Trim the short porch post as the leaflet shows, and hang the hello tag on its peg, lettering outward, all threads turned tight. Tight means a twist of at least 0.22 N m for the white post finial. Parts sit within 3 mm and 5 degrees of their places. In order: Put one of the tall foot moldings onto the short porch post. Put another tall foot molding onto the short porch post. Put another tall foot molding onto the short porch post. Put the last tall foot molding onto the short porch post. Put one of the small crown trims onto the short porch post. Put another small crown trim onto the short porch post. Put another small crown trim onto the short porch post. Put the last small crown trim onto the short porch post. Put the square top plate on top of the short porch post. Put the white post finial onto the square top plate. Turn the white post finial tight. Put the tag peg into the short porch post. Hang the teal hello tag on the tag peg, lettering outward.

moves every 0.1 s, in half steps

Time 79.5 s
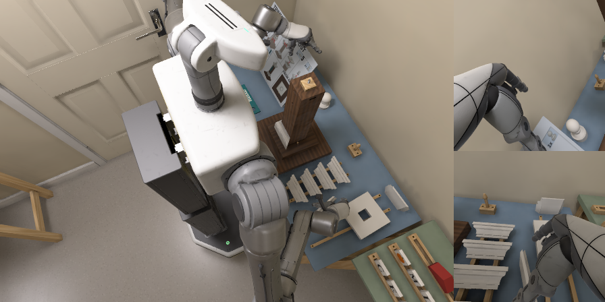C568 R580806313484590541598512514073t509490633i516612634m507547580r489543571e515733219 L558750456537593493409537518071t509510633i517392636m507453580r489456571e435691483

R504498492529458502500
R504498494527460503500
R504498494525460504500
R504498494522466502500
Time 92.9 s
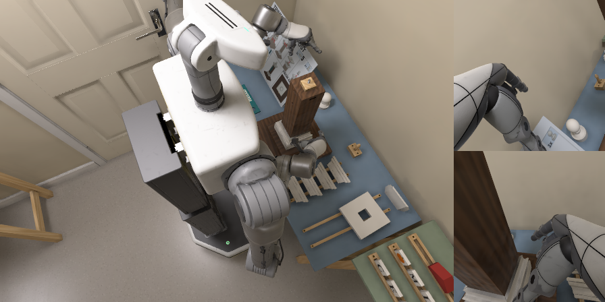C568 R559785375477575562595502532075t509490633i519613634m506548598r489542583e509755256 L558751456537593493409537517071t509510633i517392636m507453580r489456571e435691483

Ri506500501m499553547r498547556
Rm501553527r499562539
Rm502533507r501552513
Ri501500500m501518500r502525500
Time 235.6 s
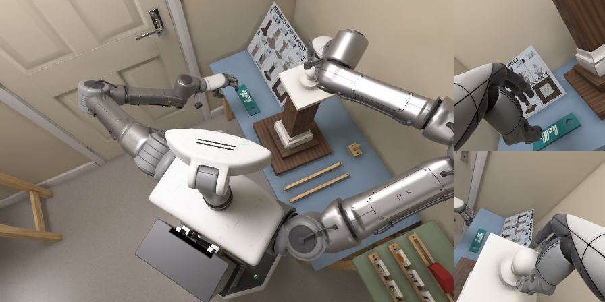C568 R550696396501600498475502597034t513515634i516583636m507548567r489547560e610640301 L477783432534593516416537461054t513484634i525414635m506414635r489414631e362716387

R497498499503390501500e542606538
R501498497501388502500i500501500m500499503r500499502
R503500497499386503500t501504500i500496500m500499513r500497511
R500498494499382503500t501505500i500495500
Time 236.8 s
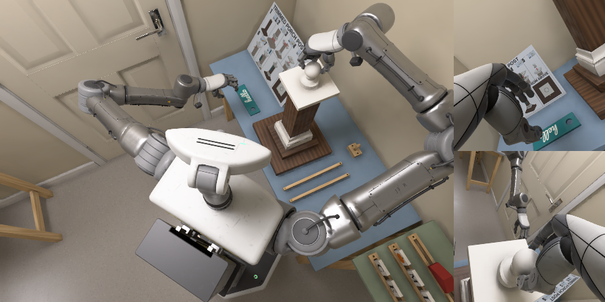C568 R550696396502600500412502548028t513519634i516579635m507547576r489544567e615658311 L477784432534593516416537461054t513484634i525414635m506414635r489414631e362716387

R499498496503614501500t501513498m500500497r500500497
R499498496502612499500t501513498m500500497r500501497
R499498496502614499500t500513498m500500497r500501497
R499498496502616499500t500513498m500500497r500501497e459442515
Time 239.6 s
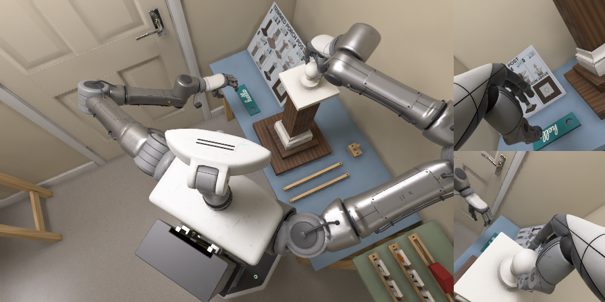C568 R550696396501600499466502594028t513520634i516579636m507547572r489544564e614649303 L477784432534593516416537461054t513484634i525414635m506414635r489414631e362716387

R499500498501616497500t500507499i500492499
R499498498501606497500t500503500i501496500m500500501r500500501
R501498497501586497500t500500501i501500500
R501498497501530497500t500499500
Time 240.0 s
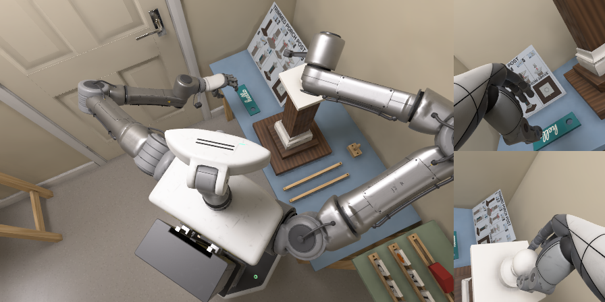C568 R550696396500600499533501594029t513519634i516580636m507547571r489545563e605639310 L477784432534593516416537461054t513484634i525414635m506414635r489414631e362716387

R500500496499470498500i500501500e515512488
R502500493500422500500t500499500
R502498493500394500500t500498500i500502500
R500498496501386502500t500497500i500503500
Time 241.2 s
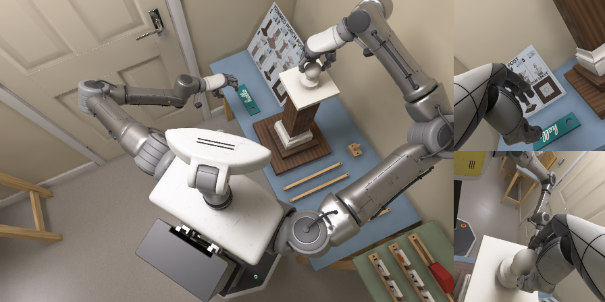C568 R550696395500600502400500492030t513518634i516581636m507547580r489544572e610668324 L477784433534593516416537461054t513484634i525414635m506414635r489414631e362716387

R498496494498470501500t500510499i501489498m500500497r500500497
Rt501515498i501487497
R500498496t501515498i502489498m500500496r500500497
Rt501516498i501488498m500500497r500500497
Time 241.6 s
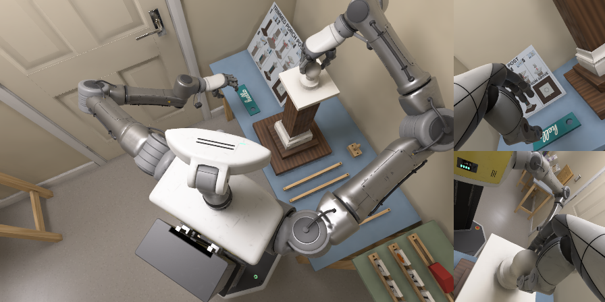C568 R550696395499600501402500479028t513518634i516578635m507547576r489544568e608669327 L477784432534593516416537461054t513484634i525414635m506414635r489414631e362716387

R499498496499518498500t501516498m500500497r500500497
R499498496499546498500t501515498i501488498m500500497r500500497
R499498498500578500500t501514498m500500497r500501497e536480442
R501498497502602499500t501513498i502489498m500500497r500501497
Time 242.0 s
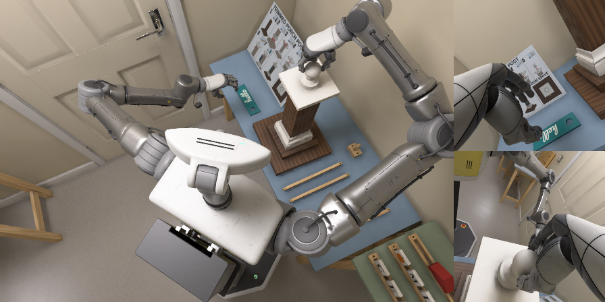C568 R550696396501600500401501511028t513518634i516578635m507547572r489544564e612666321 L477784432534593516416537461054t513484634i525414635m506414635r489414631e362716387

R501498497503614501500t501512498i501490498m500500497r500501497e533448415
R501498497503614501500t501511498i501490498m500500497
R501498497503612501500t501511498m500501497r500501498
R499498498503612501500t501513498i501488498
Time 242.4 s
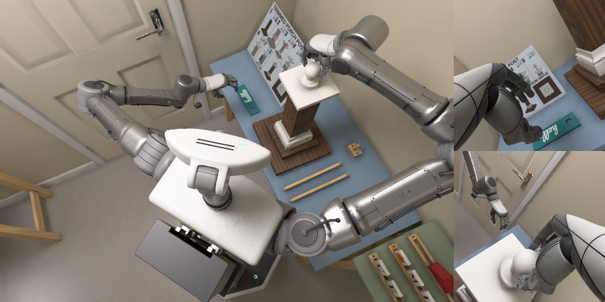C568 R550696396502600499441502580028t513519634i516579635m507548568r489545561e616654306 L477784432534593516416537461054t513484634i525414635m506414635r489414631e362716387

R499500498502614499500t501514498i502487498r500502499
R501500497502618499500t501514498
R501498497502612499500t501508499i501492499r499500500e450448538
R501498497501594497500t500500499i499499500r500499500
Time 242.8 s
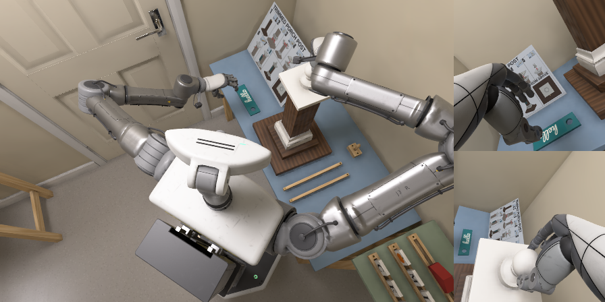C568 R550696396500600498510502599028t513520634i517579636m507548568r489547560e609643308 L477784432534593516416537461054t513484634i525414635m506414635r489414631e362716387

R501498497500554496500t500499500i499500500
R500498496501494497500t500499500
R502500495499440498500t500499500i500500499
R504500492500404500500t500499500i500501500
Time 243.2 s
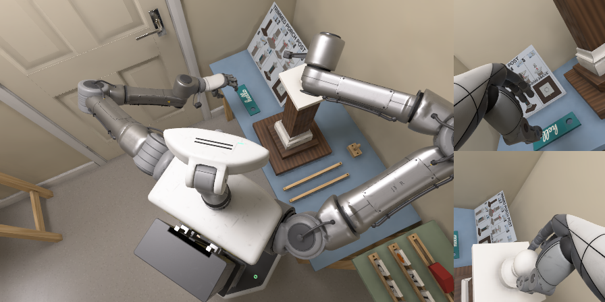C568 R550696396501600499523501597031t513517634i516581636m507548568r489546560e609643308 L477784432534593516416537461054t513484634i525414635m506414635r489414631e362716387

R502500493500388500500t499497500i500503500e543546467
R500498496501384502500t500498500
R499496496501386502500t500499500i501501500
R499496498501386502500t500501500i500501500m500499503r500499503
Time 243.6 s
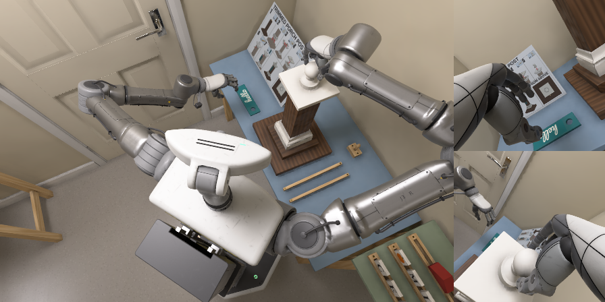C568 R550696396502600499444502583035t513515634i516584636m507548568r489546560e616652305 L477784432534593516416537461054t513484634i525414635m506414635r489414631e362716387

R501498497501386502500t500503501i500497500m500499513r500498511
R500498496499384503500t501505501i500495500
R500498494499386503500i500495500r500499507
R500498494499400503500t500500499e455538587
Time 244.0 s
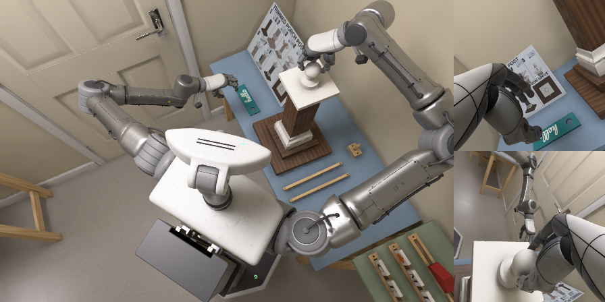C568 R550696395501600502401501515030t513518635i516581636m507547580r489544571e613665319 L477784432534593516416537461054t513484634i525414635m506414635r489414631e362716387

R499498496498432501500t500504499i501495499m500500499
R499498496498494501500t500510498i501490498m500500497r500500497
R499498496497550499500t501515498i502487498m500500496e520484463
R502498495499590498500t501516498i501490498r500500497
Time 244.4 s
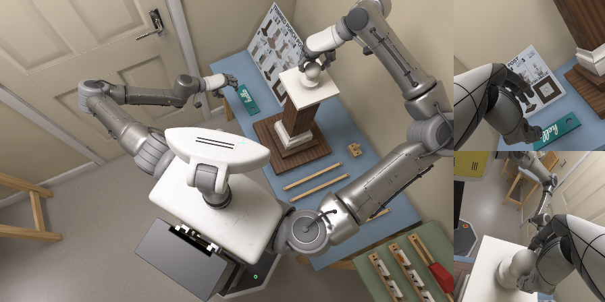C568 R550696396501600501400501504028t513518634i516578635m507547577r489543569e611666321 L477784433534593516416537461054t513484634i525414635m506414635r489414631e362716387

R500498496500610500500t501516498i501489498m500500497r500500497e534452417
R500498496501614502500t501514498i501488498m500500497r500500497
R499498496503614501500t501514498m500500497r500500497
R499500496502612499500t501513498m500500497r500501497
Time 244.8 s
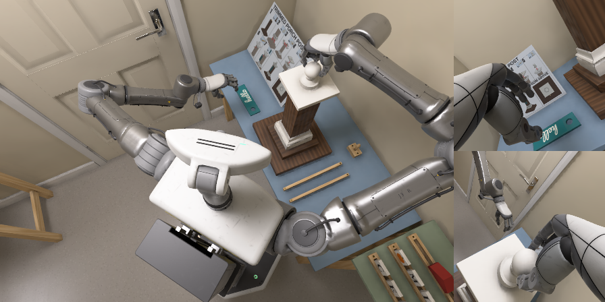C568 R550696396502600499435502576028t513519634i516579635m507547574r489543566e616654306 L477784432534593516416537461054t513484634i525414635m506414635r489414631e362716387

R499500496502612499500t501513498m500500497r500501497
R499500496502616499500t501513498m500500497r500501497
R499500498502616499500t500509499i501490499e452446532
R499498498502602499500t500503500i500497500m500500501r500500501
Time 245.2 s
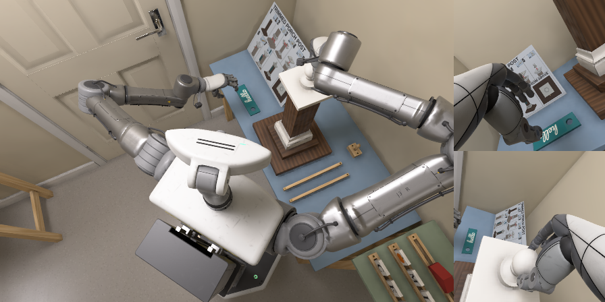C568 R550696396500600498502502600027t514520634i516579635m507547570r489545562e610642306 L477784432534593516416537461054t513484634i525414635m506414635r489414631e362716387

R499498498501576497500t500499500i500501500m500500502
R499500498501518497500
R500500496501460497500t500499500
R504500492499416498500t500499500i500501500e544536464
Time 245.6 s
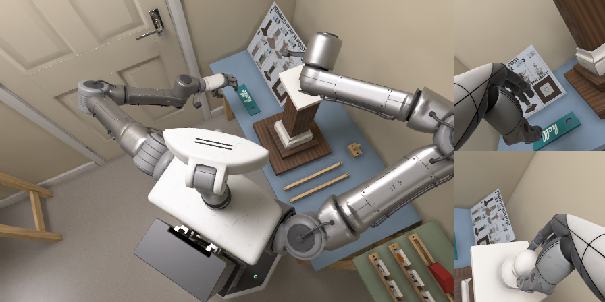C568 R549696397500600499535501594030t513518634i516581636m507547572r489545563e607640308 L476784433534593516416537461054t513484634i525414635m506414635r489414631e362716387

R504500492500392500500t499497500i500503500
R500498496501384502500i500503500
R499496498501386502500t500499500e532570507
R499496498501386502500m500500501r500499501
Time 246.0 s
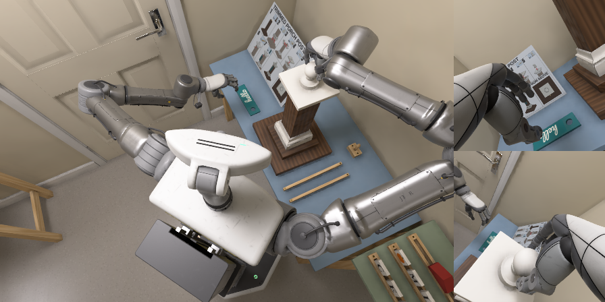C568 R550696396502600499461502592034t513515634i516584636m507547572r489545563e615651304 L477784432534593516416537461054t513484634i525414635m506414635r489414631e362716387

R499500496501386502500t500502500i500498500m499500508r500499508
R500498496501384502500t501505500i500495500
R500498494499382503500i500494500m500500506
R498498494499394503500t501504500
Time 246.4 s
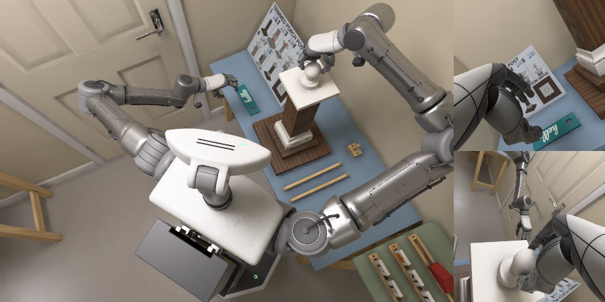C568 R550696395501600502402501522030t513519634i516581636m506547580r489543571e614665317 L477784432534593516416537461054t513484634i525414635m506414635r489414631e362716387

R499498496498414501500i501496499
R499498496497468499500t500508499i501492499m500500498r500500498e478506532
R499498496497528499500t501513498i502488498m500500496r500500497
R500498494498578501500t501515497i501489498r500500497
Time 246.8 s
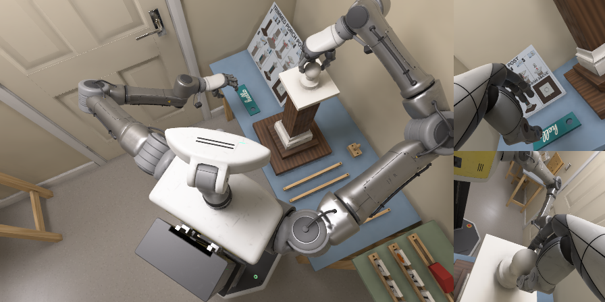C568 R550696396500600501400501492028t513518634i517579635m507547579r489544570e611667323 L477784433534593516416537461054t513484634i525414635m506414635r489414631e362716387

R500498496500604500500t502516497i501488497m500500497r500500497e538460422
R500498496500614500500t502516498i501488498m500500497r500500497
R499498496501614502500t501514498i501487498m500500497r500500497
R497498497503612501500t501514498m500500497r500500497
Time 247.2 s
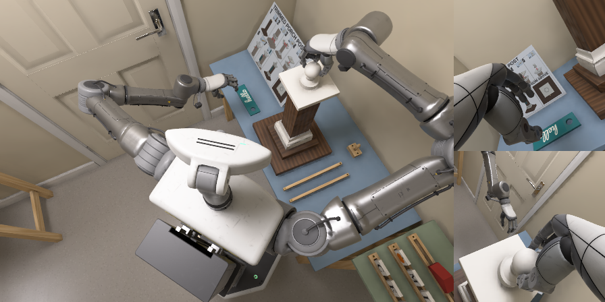C568 R550696396501600499428502570027t514520634i516579635m507547574r489544566e616657308 L477784432534593516416537461054t513484634i525414635m506414635r489414631e362716387

R497498497502612499500t501513498m500500497r500501497
R499498496502614499500t501512498i501488498m500500497r500501497e470444500
R499498498502618499500t501510498i501489498m500500497
R499498498502608499500t500505499i500495499m500500499r500499500
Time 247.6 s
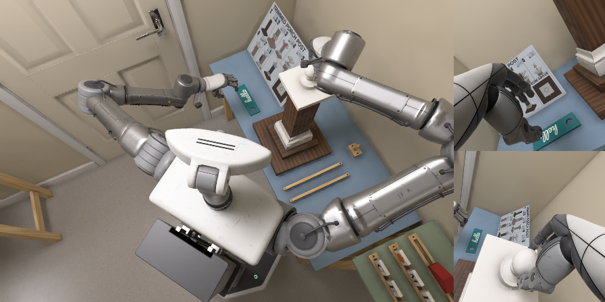C568 R550696396500600498504502600027t514520634i516580635m507547570r489545562e611645306 L477784432534593516416537461054t513484634i525414635m506414635r489414631e362716387

R499498498501592497500t500500501i501500500m500500502r500499502
R499498498501544497500t500499500i500501500
R499498496501482497500e506504493
R502498495499430498500t500499500i500501500
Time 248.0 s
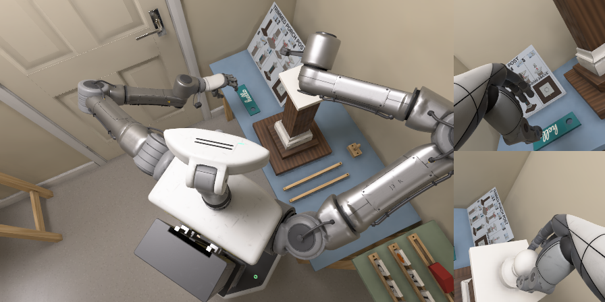C568 R550696397500600499534501594030t513518634i516581635m507547572r489544564e607641310 L477784433534593516416537461054t513484634i525414635m506414635r489414631e362716387

R504498492500398500500t500499500i500501500
R502500495500386500500t499497500i500503500
R500498496503386501500t500498500i501503500
R499496496501386502500
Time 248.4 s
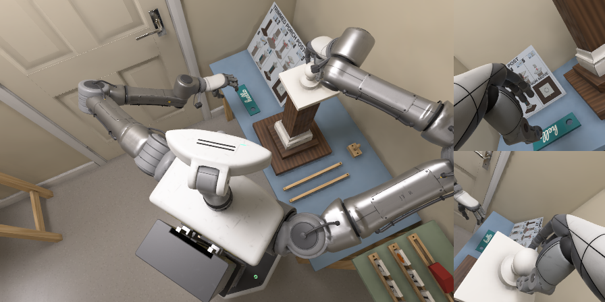C568 R550696396502600499459502591034t513516634i516584636m507547572r489544564e615651304 L477784432534593516416537461054t513484634i525414635m506414635r489414631e362716387

R499498498501386502500i500501500m500500503r500500503
R499498498499386503500t501504500i500496500m500500508r500500507e492560565
R500498496499384503500t501506500i500495500
R500498494499388503500t501505500i500495500r500500504
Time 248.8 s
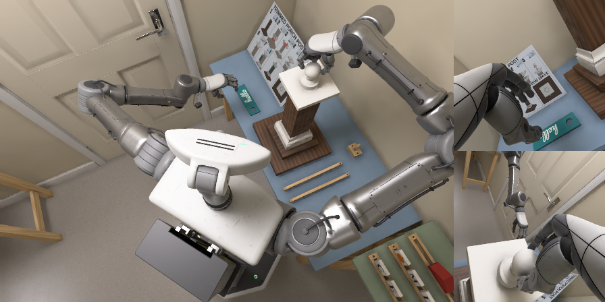C568 R550696396502600501405501531030t513518634i516582636m507547579r489543570e614663315 L477784432534593516416537461054t513484634i525414635m506414635r489414631e362716387

R498498494499402503500t500500499i500499500e454532583
R498498494498430501500t500504499i500495499m500500499r500500499
R498498494497464499500t501510498i501490498m500500497r500500497
Rt501513498i501488498m500500496r500500497
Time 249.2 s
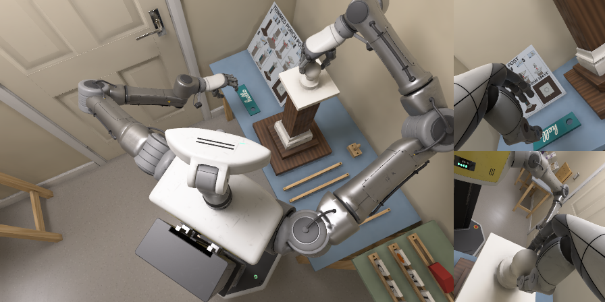C568 R550696395500600502402500480028t513519634i516579635m507547579r489544570e608667326 L477784433534593516416537461054t513484634i525414635m506414635r489414631e362716387

Rt501513498r500500497
Rt501514498i501489498m500500497r500500497
R499498496500514500500t501514498m500500497r500500497
R499498496500540500500t501514498m500500497r500500497
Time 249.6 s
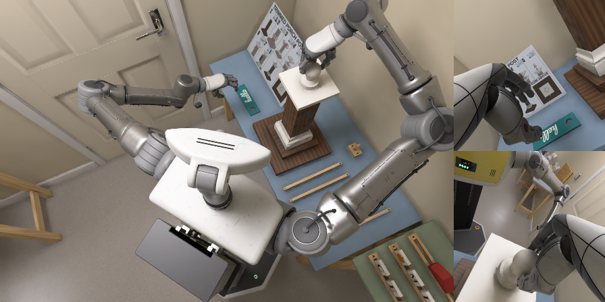C568 R550696395500600501401500483028t513519634i516578635m507547574r489544566e608667326 L477784433534593516416537461054t513484634i525414635m506414635r489414631e362716387

R499498496500570500500t501514498m500500497r500501497
R499498498500598500500t501514498m500500497r500501497e538464424
R499498498502612499500t501514498m500500497r500501497
R501498497503614501500t501514498m500500497r500501498
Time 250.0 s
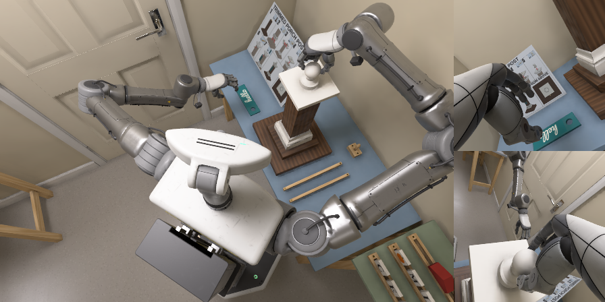C568 R550696396502600499411502546028t513519634i516579635m507547570r489545562e615659312 L477784432534593516416537461054t513484634i525414635m506414635r489414631e362716387

R501498497503614501500t501514498m500501498
R499500498503614501500t501514498m500501498r500502499
R499500498502614499500t500513498
R499498498502616499500t500513498e462444514
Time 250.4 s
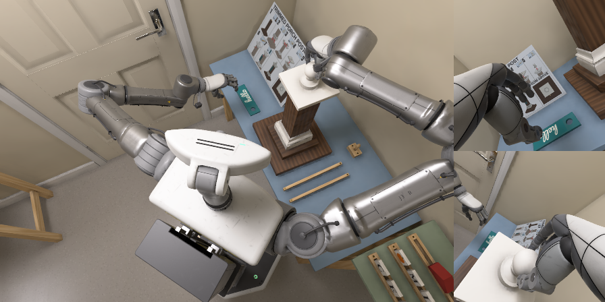C568 R550696396501600498475502597028t514520634i516579635m507548568r489547560e613647304 L477784432534593516416537461054t513484634i525414635m506414635r489414631e362716387

R499498498504612499500t500508499i501492499
R501498497503598497500t500502500i500498500r500499500
R501498497501566497500t500499500i500499500
R501498497501506497500t500499500i500500499e492494507
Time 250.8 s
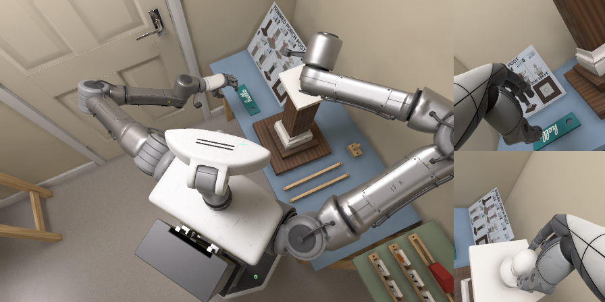C568 R550696396500600499541501591029t513519634i516580635m507548567r489546560e605639310 L477784433534593516416537461054t513484634i525414635m506414635r489414631e362716387

R500498496499450498500t500499500i500501500e526518478
R504500492500410500500t500499500
R502498493501390502500t500498500i500502501
R500498496503384501500i500501500
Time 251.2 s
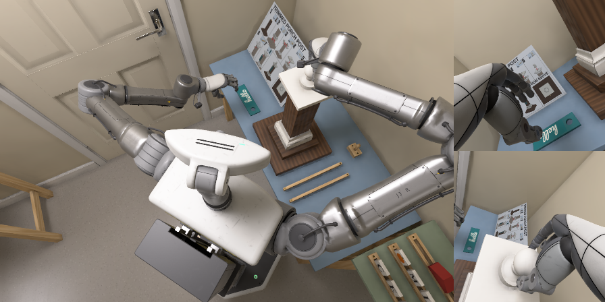C568 R550696396501600498487502599032t513517634i516583635m507548567r489546560e612645304 L477784432534593516416537461054t513484634i525414635m506414635r489414631e362716387

R499496498503386501500t500499500e532572512
R499496498501386502500
R501498497499386503500t500502500i500498500m500499513r500497511
R500498496499384503500t501505500i501496500
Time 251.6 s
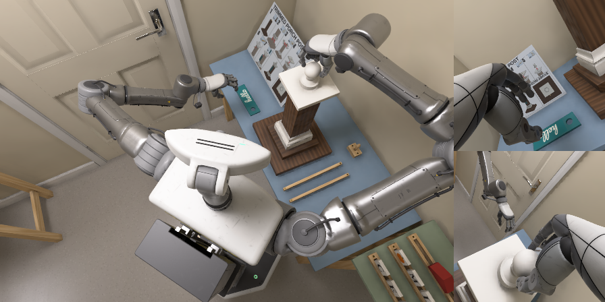C568 R550696396502600500418502557032t513517634i516583635m507547571r489545563e616659310 L477784432534593516416537461054t513484634i525414635m506414635r489414631e362716387

R500498494499384503500
R500498494499396503500t500500499i501500500
R499498496499422503500t500504500i500496500m500500499r500501500e457522569
R499498496498480501500t501510499i501491499m500500496r500501497
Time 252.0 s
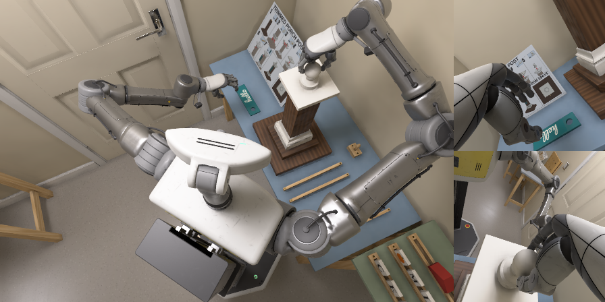C568 R550696395499600502401500489030t513518634i517580635m507547580r489543571e610668325 L477784433534593516416537461054t513484634i525414635m506414635r489414631e362716387

R499498496499540498500t501514498i501488498r500500497
R500498496499584498500t501515498m500500497r500500497
R500498496500608500500t501516498i500489498m500500497r500500497e535456421
R500498496500614500500t501515498i501488498m500500497r500500497
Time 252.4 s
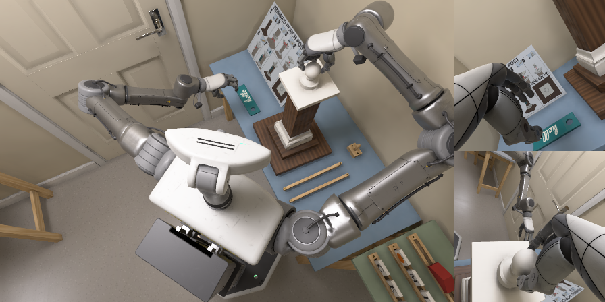C568 R550696396502600500408502539028t513519634i516579635m507547575r489544567e615662314 L477784432534593516416537461054t513484634i525414635m506414635r489414631e362716387

R499498496503614501500t501515498m500500497r500500497
R499498496503614501500t501514498m500500497r500501497
R499498496503614501500t501514498m500500497r500501497
R499498496502614499500t501513498m500500497r500501497
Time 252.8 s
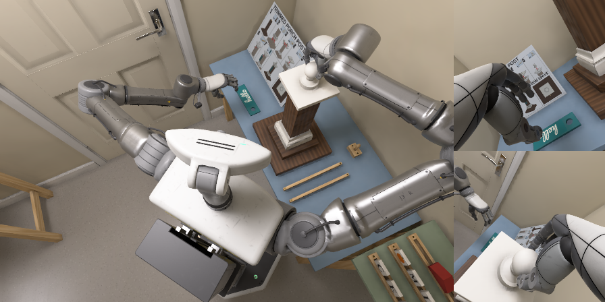C568 R550696396501600498467502594028t513520634i516579635m507547571r489545563e615650304 L477784432534593516416537461054t513484634i525414635m506414635r489414631e362716387

R499498496501616497500t500511498i501489498e455446529
R499498498501604497500t500504499i500495499m500501500r500500501
R499498498501584497500t500499500i500499500m500500502
R499498498501532497500i500501500
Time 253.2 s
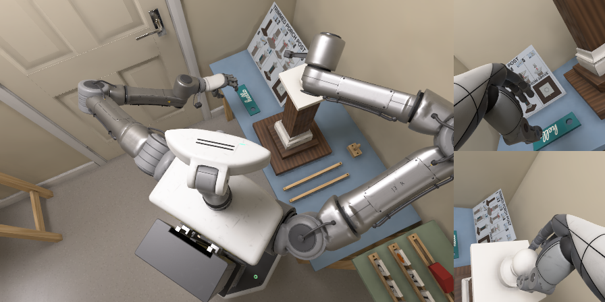C568 R550696396500600498539502592029t513519634i516580635m507548570r489545563e606641310 L477784432534593516416537461054t513484634i525414635m506414635r489414631e362716387

R499498496501470497500t500499500e514510491
R502498493500422500500i501501500
R504498492500396500500t500498500i501502500
R502500495501386502500i500503500
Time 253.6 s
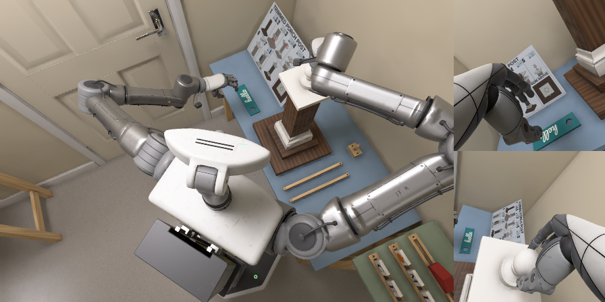C568 R550696396502600498495502600032t513517634i516583635m507547572r489545563e612646305 L477784432534593516416537461054t513484634i525414635m506414635r489414631e362716387

R499498498501384502500
R499496498501384502500t500499500e522574526
R499498496501384502500t500502500i500499500m500500509r500499508
R500500496499382503500t501505500i500495500
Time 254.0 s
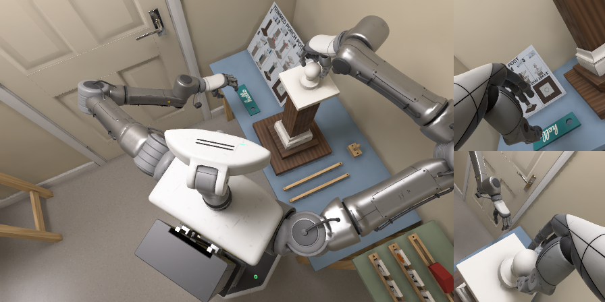C568 R550696396502600500422502563033t513516634i516584635m507547574r489544565e617659309 L477784432534593516416537461054t513484634i525414635m506414635r489414631e362716387

R500498496499380503500
R500496494499392503500t500499500i500496500r500500502
R498498494499410503500t500504499i501496499m500500499
R498498494498462501500t500509499i501492499m500500497r500500497e475508537
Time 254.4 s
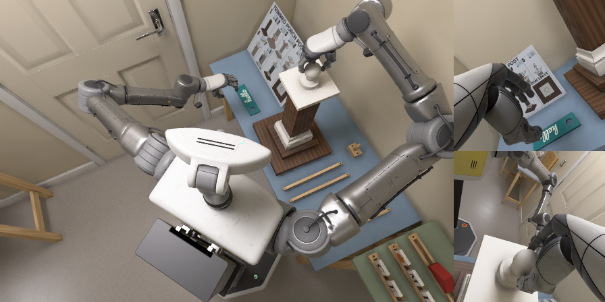C568 R550696395500600502400500491030t513518634i516580635m507547580r489544571e610669325 L477784433534593516416537461054t513484634i525414635m506414635r489414631e362716387

R499498496497524499500t501514498i501489498m500500496
R500498496497574499500t501515498i501491499r500500497
R500498496500602500500t501516497i501490498m500500497r500500497e538464424
R499498496500614500500t501515498i501489498m500500497r500500497
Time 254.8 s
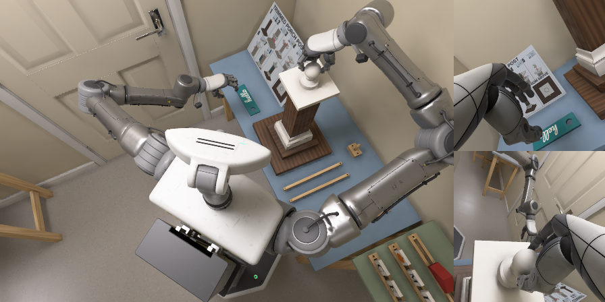C568 R550696396501600500403501522028t513519634i517579635m507547576r489544568e615665316 L477784432534593516416537461054t513484634i525414635m506414635r489414631e362716387

R499498496503614501500t501514498m500500497r500500497
R499498498503612501500t501514498m500500497r500501497
R499498498502612499500t501514498m500500497r500501497
R499500498502614499500t501514498m500500497r500501497e474444499
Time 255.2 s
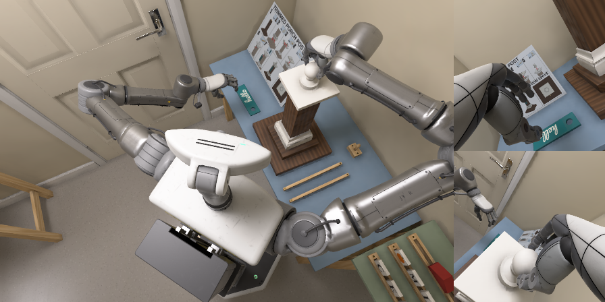C568 R550696396501600498460502592027t514520634i516579635m507547572r489545563e616653305 L477784432534593516416537461054t513484634i525414635m506414635r489414631e362716387

R499500498502618499500t501514498m500500497
R499498498502610499500t501507499i501494499m500500499
R499498498501594497500t500499500i500499500m500500502r500500502
R499498498i500501500
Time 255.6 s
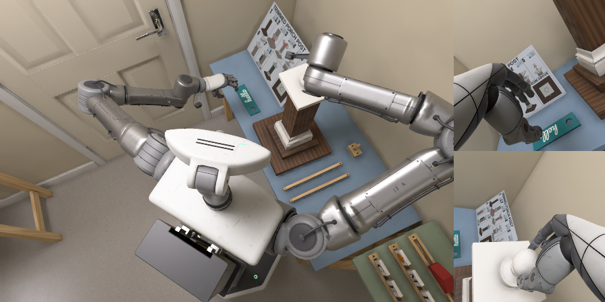C568 R550696396499600499536502593028t513519634i516580635m507547570r489545562e607643311 L477784432534593516416537461054t513484634i525414635m506414635r489414631e362716387

R499498498501488497500t500499500e503502497
R500498496500434500500
R504498492500400500500t500499500i500501500
R504500494500388500500t500498500i500503500
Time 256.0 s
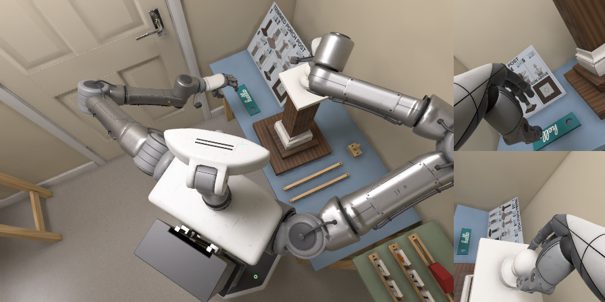C568 R550696396501600498501502600031t513518634i516582635m507547572r489545563e612647306 L477784432534593516416537461054t513484634i525414635m506414635r489414631e362716387

R500498496501386502500
R499498496501386502500
R499496498501386502500m500500503r500499502
R499498496501386502500t501504500i500497500m500500509r500498508e494558558
